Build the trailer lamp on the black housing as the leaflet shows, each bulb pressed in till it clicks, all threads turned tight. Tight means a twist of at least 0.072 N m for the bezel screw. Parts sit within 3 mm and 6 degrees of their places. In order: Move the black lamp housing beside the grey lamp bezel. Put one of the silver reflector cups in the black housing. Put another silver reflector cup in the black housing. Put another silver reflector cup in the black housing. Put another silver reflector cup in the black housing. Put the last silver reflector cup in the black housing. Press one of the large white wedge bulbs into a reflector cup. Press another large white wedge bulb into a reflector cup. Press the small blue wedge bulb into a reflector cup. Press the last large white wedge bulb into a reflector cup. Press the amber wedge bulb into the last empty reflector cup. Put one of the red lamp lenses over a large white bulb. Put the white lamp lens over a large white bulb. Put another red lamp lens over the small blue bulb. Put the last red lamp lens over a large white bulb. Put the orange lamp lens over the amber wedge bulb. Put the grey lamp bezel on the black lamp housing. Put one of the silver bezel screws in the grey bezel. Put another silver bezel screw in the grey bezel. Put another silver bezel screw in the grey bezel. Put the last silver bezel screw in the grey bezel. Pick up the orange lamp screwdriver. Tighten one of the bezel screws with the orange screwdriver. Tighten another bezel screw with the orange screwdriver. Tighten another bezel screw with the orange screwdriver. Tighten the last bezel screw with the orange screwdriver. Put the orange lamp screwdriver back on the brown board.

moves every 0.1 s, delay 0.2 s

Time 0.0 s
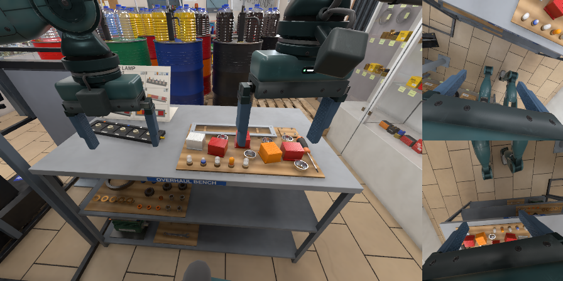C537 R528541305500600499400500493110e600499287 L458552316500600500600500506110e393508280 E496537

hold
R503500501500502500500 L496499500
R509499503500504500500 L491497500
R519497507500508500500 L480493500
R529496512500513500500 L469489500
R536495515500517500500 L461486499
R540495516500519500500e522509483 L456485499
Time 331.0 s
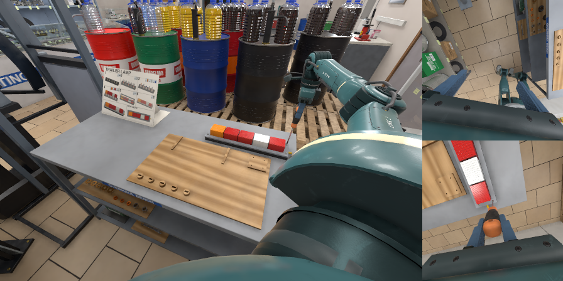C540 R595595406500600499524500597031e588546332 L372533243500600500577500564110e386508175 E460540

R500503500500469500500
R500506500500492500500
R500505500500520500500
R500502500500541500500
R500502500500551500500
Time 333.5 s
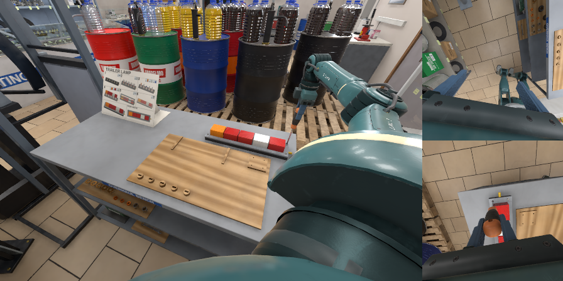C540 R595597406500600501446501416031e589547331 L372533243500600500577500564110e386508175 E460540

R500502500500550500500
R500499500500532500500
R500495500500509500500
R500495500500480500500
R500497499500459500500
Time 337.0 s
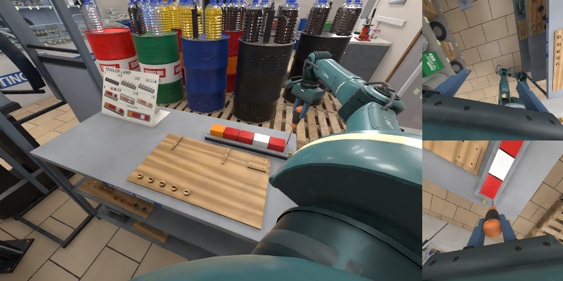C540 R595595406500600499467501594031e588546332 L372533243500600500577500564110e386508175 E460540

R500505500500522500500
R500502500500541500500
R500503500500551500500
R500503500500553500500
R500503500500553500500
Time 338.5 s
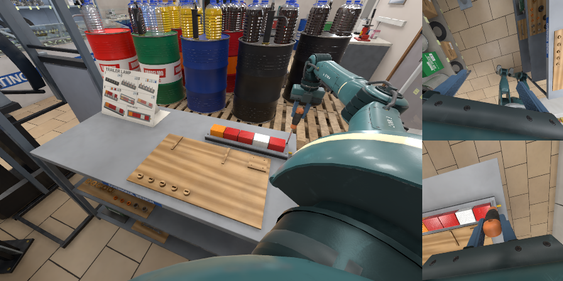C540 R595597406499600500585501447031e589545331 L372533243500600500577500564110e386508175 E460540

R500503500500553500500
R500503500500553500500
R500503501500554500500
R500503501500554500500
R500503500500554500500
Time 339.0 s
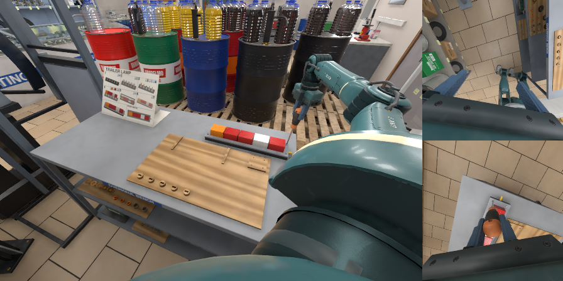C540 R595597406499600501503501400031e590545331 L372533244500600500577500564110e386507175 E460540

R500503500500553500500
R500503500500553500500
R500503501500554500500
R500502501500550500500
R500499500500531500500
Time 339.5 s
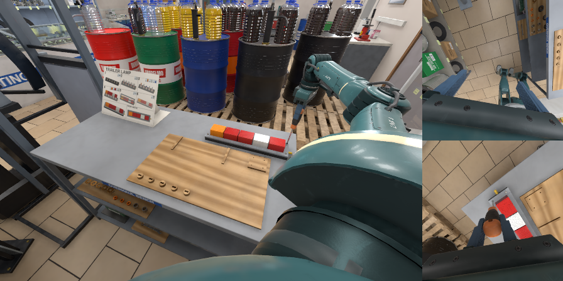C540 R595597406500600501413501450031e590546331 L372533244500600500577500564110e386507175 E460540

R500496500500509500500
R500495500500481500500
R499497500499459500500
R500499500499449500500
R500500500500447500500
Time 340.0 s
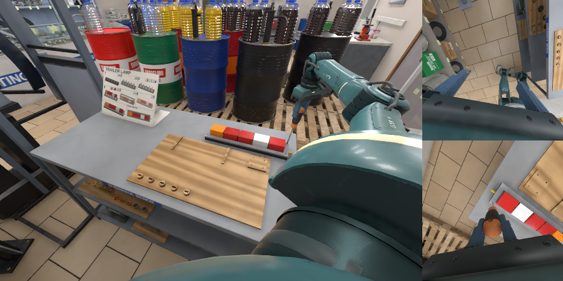C540 R595595406500600500426500432031e589545331 L372533243500600500577500564110e386507175 E460540

R501500500500447500500
R500500500500447500500
R499500500500447500500
R500500500500448500500
R501499500499448500500
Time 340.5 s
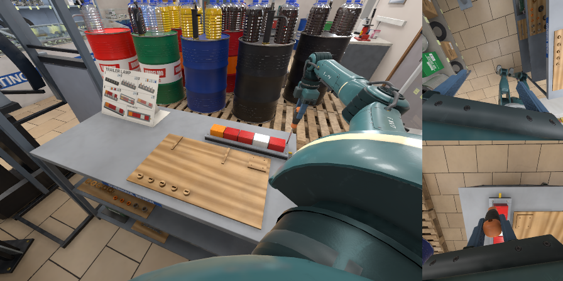C540 R595596406500600501506501400031e590545331 L372533243500600500577500564110e386507175 E460540

R500499500499447500500
R499500500500447500500
R500500500500447500500
R501500500500447500500
R500500500499447500500
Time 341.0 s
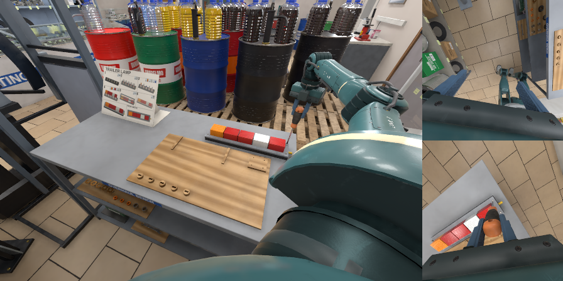C540 R595595406500600500586501449031e589545331 L372533243500600500577500564110e386507175 E460540

R500500500499447500500
R500499500500447501500
R500499500500448501500
R500500500500448500500
R500500500499447500500
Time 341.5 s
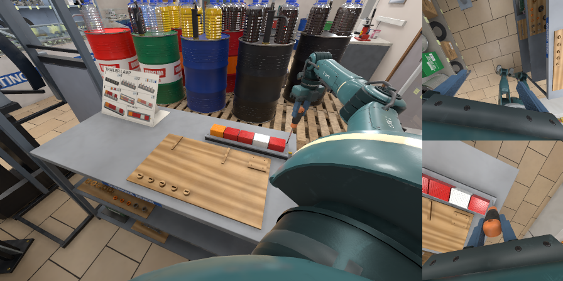C540 R595595406499600500586501551031e588545332 L372533243500600500577500564110e386507175 E460540

R501500500499447500500
R500500500500447500500
R499500500500447500500
R500499500499447500500
R500500500499451500500
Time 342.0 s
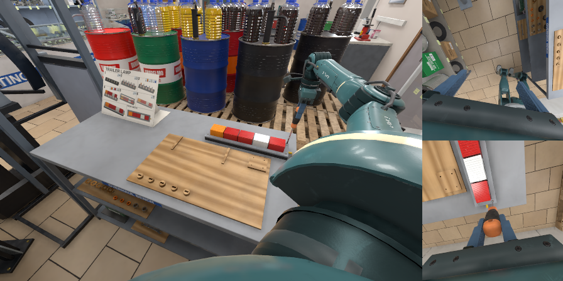C540 R595596406500600500514500599031e588545332 L372533243500600500577500564110e386507175 E460540

R500504500500469500500
R500507500500492500500
R500505500500520500500
R500503500500541500500
R500503500500551500500
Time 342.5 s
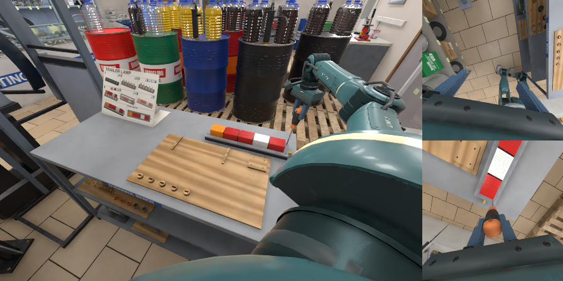C540 R595597407500600500488500599031e588546332 L372533244500600500577500564110e386507176 E460540

R500503500500554500500
R500503500500554500500
R500503500500554500500
R500503500500554500500
R500503500500554500500
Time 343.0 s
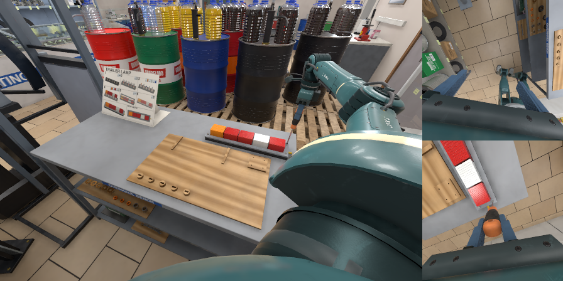C540 R595597406499600500569501573031e588546332 L372533243500600500577500564110e386508175 E460540

R500503500500554499500
R499503500500554499500
R500503500500554500500
R500503500500554500500
R500503500500554500500
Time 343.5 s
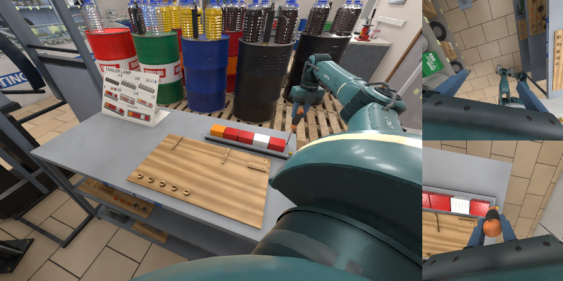C540 R595597406499600500599501483031e589546332 L372533243500600500577500564110e386508175 E460540

R500503500500554500500
R500503500500554500500
R500503501500554500500
R500503501500554500500
R500503500500554499500
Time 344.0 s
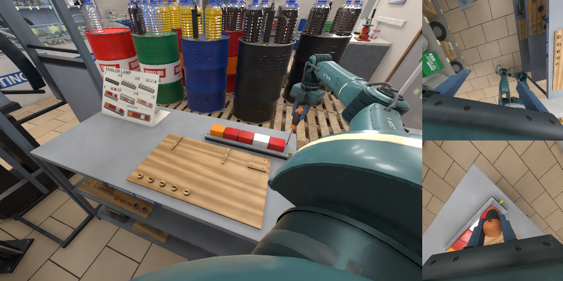C540 R595597406499600501541501409031e590546331 L372533243500600500577500564110e386507175 E460540

R500504500500554499500
R500504500500554500500
R500504501500554500500
R500504501500554500500
R500504500500554500500
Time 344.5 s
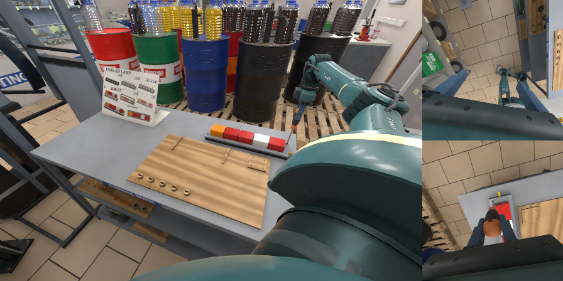C540 R595597407500600501439501421031e590546331 L372533244500600500577500564110e386508176 E460540

R500504500500550500500
R500504500499532500500
hold
hold
hold
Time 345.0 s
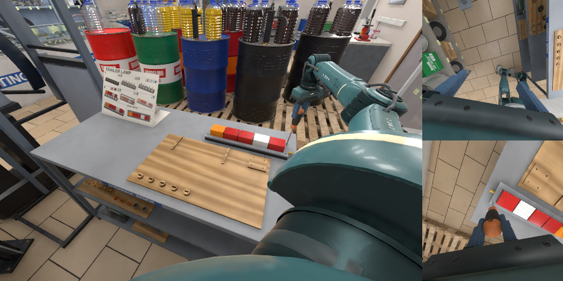C540 R595597407500600501406501467031e589547331 L372533244500600500577500564110e386507175 E460540

R500500500499501500500
R500497500499497500500
R500496500500479500500
R500496499500459500500
R500499499499449500500
R500500500499448500500
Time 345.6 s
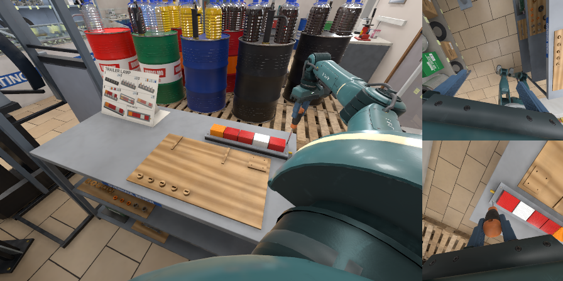C540 R595596406500600501415501448031e589546331 L372533243500600500577500564110e386507175 E460540

R500500500500447500500
R500499500500447500500
R500500500500447500500
R500500500499447500500
R500500500499447500500
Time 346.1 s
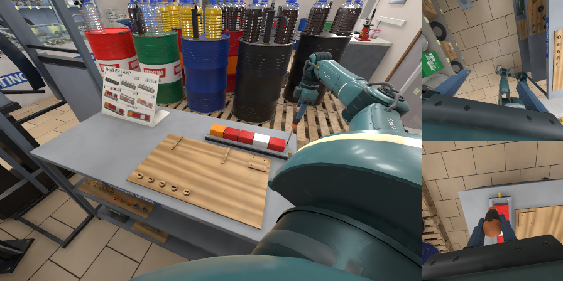C540 R595596406500600501496501400031e589546331 L372533243500600500577500564110e386507175 E460540

R500500500500447500500
R500500500500447500500
R501499500500448500500
R500499500499448501500
R500500500499447501500
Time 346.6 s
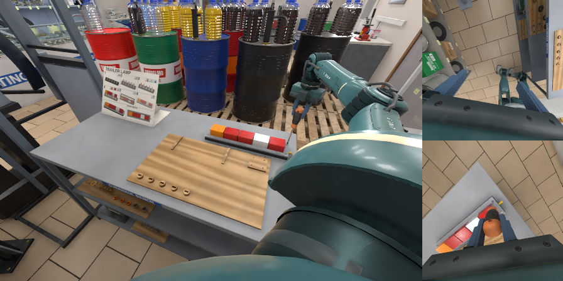C540 R595596406500600500581500441031e589546331 L372533243500600500577500564110e386507175 E460540

R499500500500447500500
R500500500500447500500
R501500500500447500500
R500500500499447500500
R500499500499447500500
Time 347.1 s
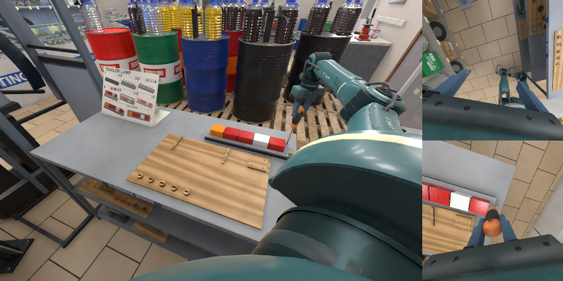C540 R595596406499600500594501534031e588546332 L372533243500600500577500564110e386507175 E460540

R499499500500447501500
R500500500500447501500
R500500500500447500500
R500500500499447500500
R500500500499451500500
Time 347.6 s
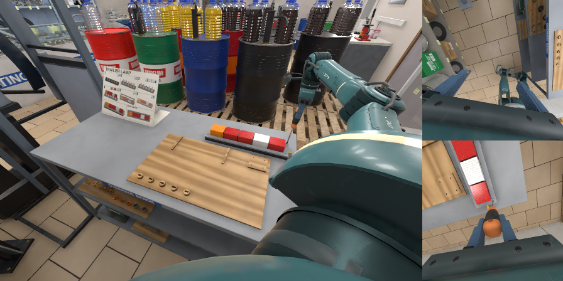C540 R595596406500600500514500599031e588546332 L372533243500600500577500564110e386507175 E460540

R500504500500469500500
R500507500500492500500
R500505500500520500500
R500504500500542500500
R500504500500551500500
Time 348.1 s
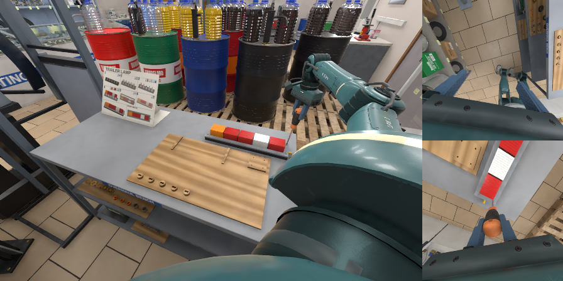C540 R595597407500600500480500598031e588546332 L372533244500600500577500564110e386508176 E460540

R500504500500553500500
R500504501500554500500
R500504501500554500500e500498500
R500504500500554500500
R500504500500554500500
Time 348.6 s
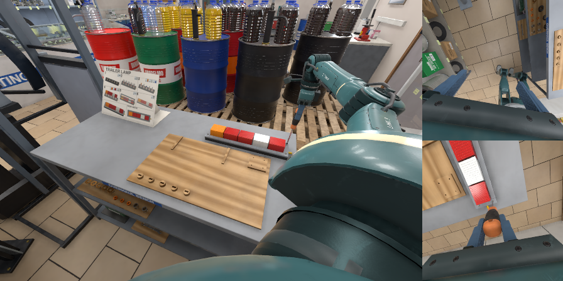C540 R595597407500600500561500579031e589546332 L372533244500600500577500564110e386507176 E460540

R500504501500554500500
R500504501500554500500
R500504500500554500500
R500504500500554500500
R500504500500554500500
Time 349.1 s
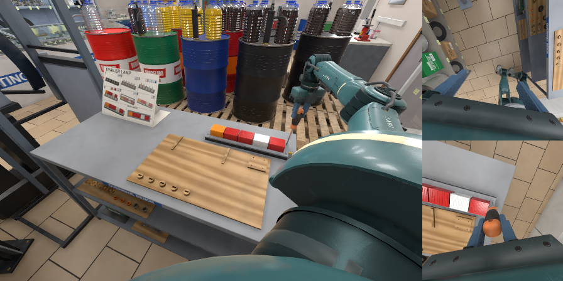C540 R595597406499600500599501484031e589546332 L372533244500600500577500564110e386508175 E460540

R500504501500554500500
R500504501499554500500
R499504501499554500500
R499504500500554499500
R500504500500554500500
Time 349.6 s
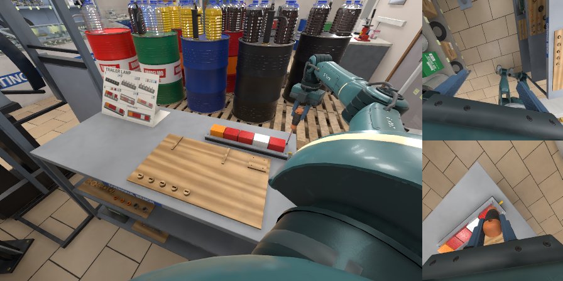C540 R595597407499600501541501409031e589546332 L372533243500600500577500564110e386508175 E460540

R500504500500554500500
R500504500500554500500
R500504500500554500500
R500504501500554500500
R499504501500554500500
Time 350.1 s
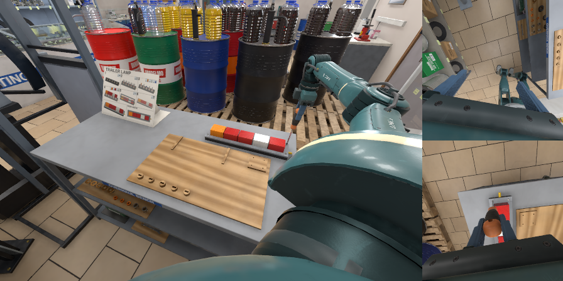C540 R595597406500600501447501415031e590546331 L372533244500600500577500564110e386508175 E460540

R500504501500551500500
R500500500500532500500
R500497500499509500500
R500496500499481500500
R500497500500459500500
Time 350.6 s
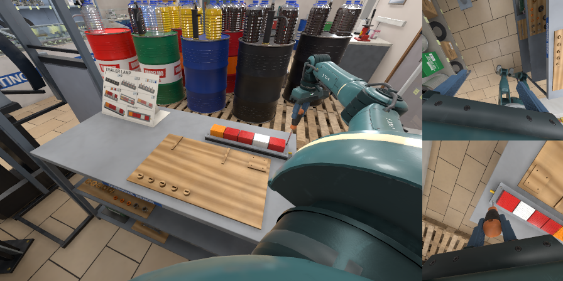C540 R595597406501600501406501466031e589546331 L372533243500600500577500564110e386508175 E460540

R500499500500449500500
R500500500500448500500
R500500500500448500500
R500500500499447500500
R500500500499447500500
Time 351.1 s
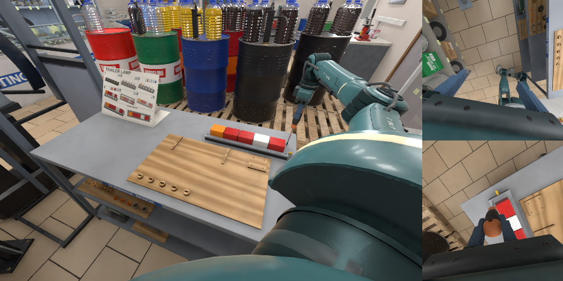C540 R595596406500600501467501406031e590546331 L372533243500600500577500564110e386508175 E460540

R500500500500447500500
R501499500500447500500
R500499500499447500500
R499500500499447501500
R500500500500447500500
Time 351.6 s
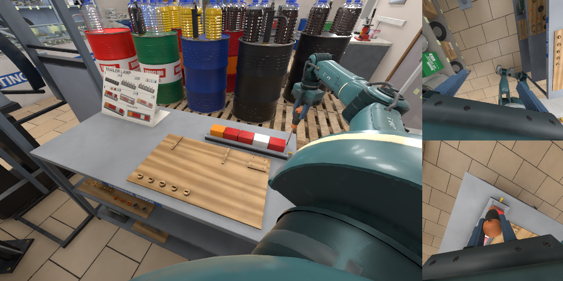C540 R595596406500600500552501414031e589546331 L372533243500600500577500564110e386508175 E460540

R500500500500447500500
R500500500500447500500
R500500500499447501500
R501499500499451500500
R500499500500469500500
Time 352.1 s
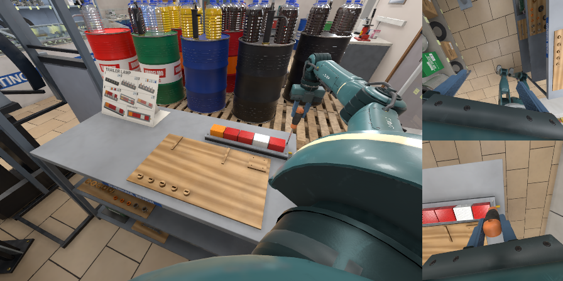C540 R595596406499600500600501506031e589546332 L372533243500600500577500564110e386508175 E460540

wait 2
R500500500500500500500
hold
R500501500
R500504500
R500507500500504500500
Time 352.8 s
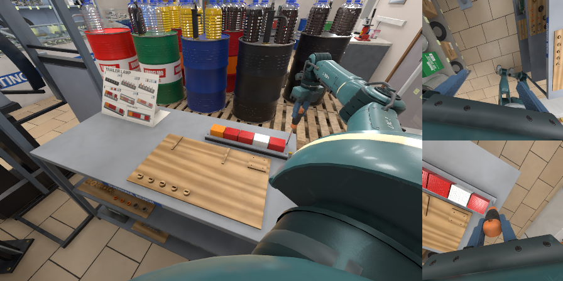C540 R595596406500600500594501533031e588546332 L372533243500600500577500564110e386508175 E460540

R500505500500522500500
R500504500500541500500
R500504500500551500500
R500504500500553500500
R500504500500554500500
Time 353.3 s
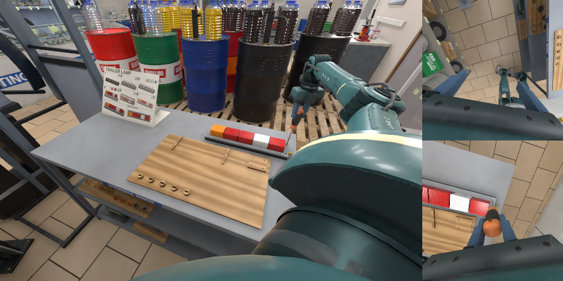C540 R595597406499600500599501483031e589546331 L372533244500600500577500564110e386508175 E460540

R500504501500554499500
R500504501499554499500
R500504500500554500500
R500504500500553500500
R500504500500553500500
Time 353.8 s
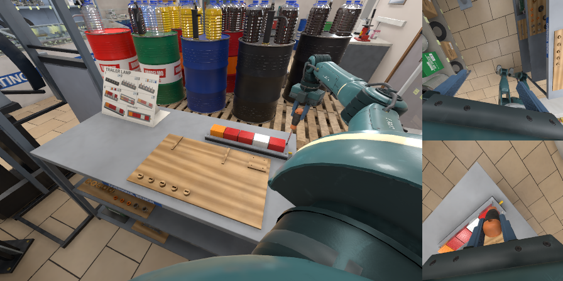C540 R595597406499600501540501408031e590546331 L372533243500600500577500564110e386508175 E460540

R499504501500554499500
R500505500500554500500
R500505500500554500500
R500505501500550500500
R500505501499532500500
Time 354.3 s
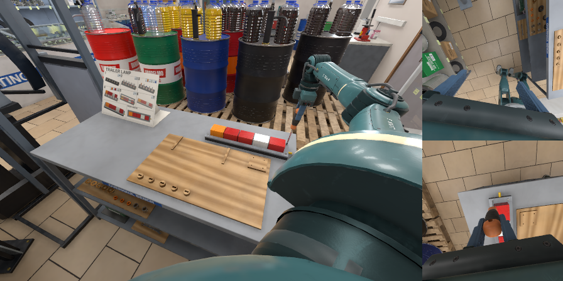C540 R595597406500600502446501416031e590546331 L372533244500600500577500564110e386508176 E460540

R500505501499513500500
hold
hold
R500505500500498500500
R500504500500496500500
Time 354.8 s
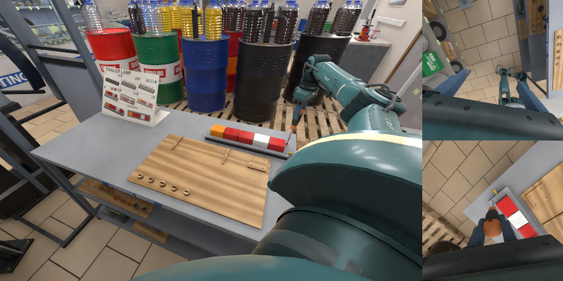C540 R595597407500600501425501434031e589547332 L372533244500600500577500564110e386508176 E460540

R500504500499496500500
R500502501
R499498500
R500494500
R500490499500500500500
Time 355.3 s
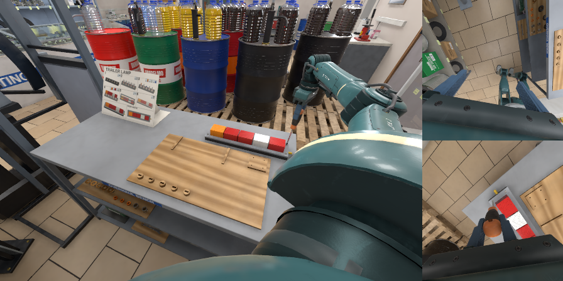C540 R595597406500600501428501430031e589547331 L372533243500600500577500564110e386508175 E460540

R499487500
R500478500
R500470500
R500471500
R499478500
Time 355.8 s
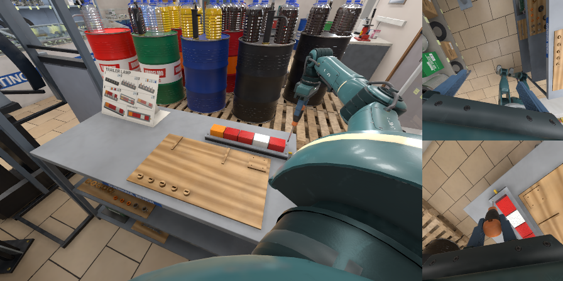C540 R595587406500600501428501430031e588545332 L372533243500600500577500564110e386507175 E460540

R499489500
R500497500
hold
hold
B501501500
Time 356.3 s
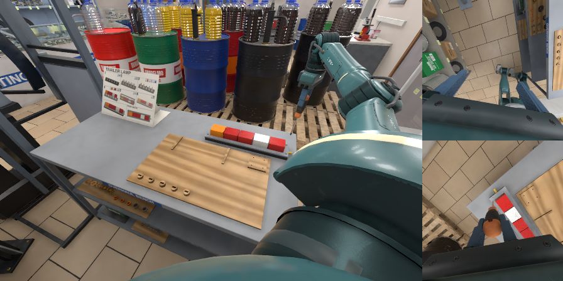C540 R595581406500600501428501430031e587543333 L372533243500600500577500564110e386508175 E460540

B508504504
B521510510
B535517516
B545523520
B549526522
B548525522
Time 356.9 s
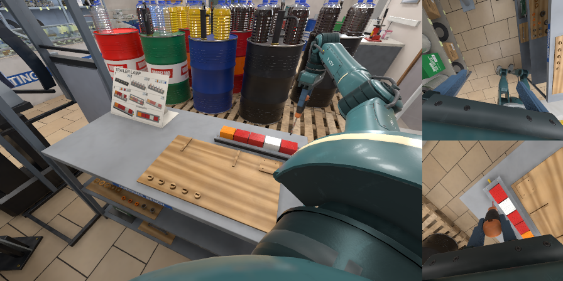C540 R595581406500600501428501430031e591543331 L372533243500600500577500564110e389508175 E460540

B541521519
B530515514
B515508508
B508503504
B514505507
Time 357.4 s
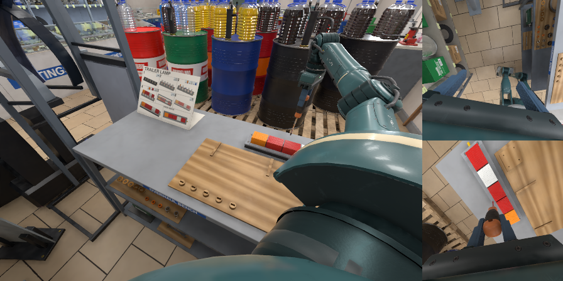C540 R595581406501600500428501430031e588543333 L372534243500600500577500564110e387508175 E460540

B529511513
B543517519
B551520522
B552520522
B547518520
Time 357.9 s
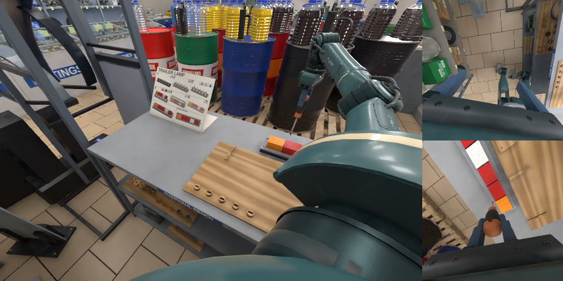C540 R595581406501600501428501430031e591543331 L372533243500600500577500564110e389508175 E460540

B537514516
B523509510
hold
hold
hold
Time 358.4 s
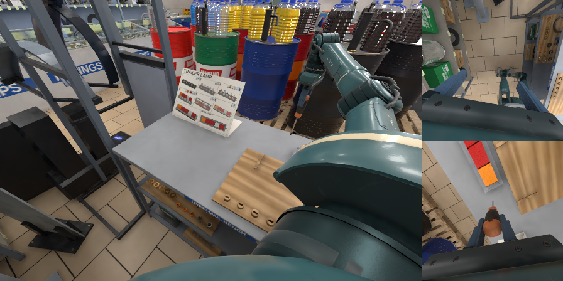C540 R595581406501600500428501430031e588543333 L372534243500600500577500564110e387508175 E460540

hold
hold
hold
hold
R502501499500498500500
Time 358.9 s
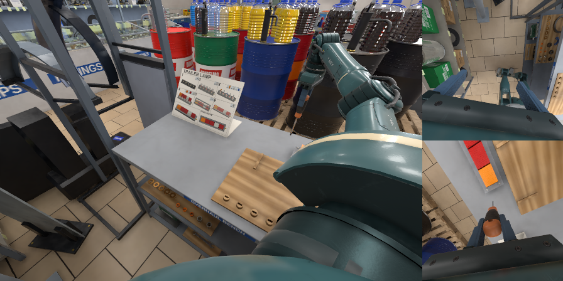C540 R595581406501600501428501430031e587543333 L372533243500600500577500564110e386508175 E460540

R505502498500496500500
R512504495500493500500
R517505492500489500500
R519508492500487500500
R517511492500488500500
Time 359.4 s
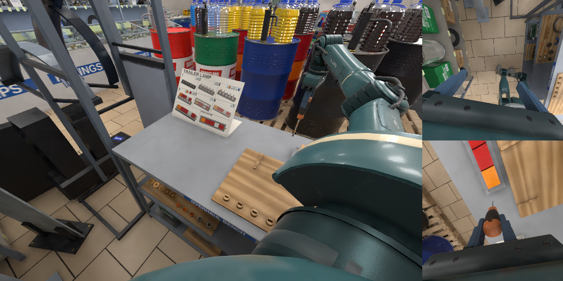C540 R600584404500600501438501421031e590543331 L372533243500600500577500564110e386508175 E460540

R513517494500492500500
R508520497500495500500
R503516499
R501510500500496500500
R500504500500479500500
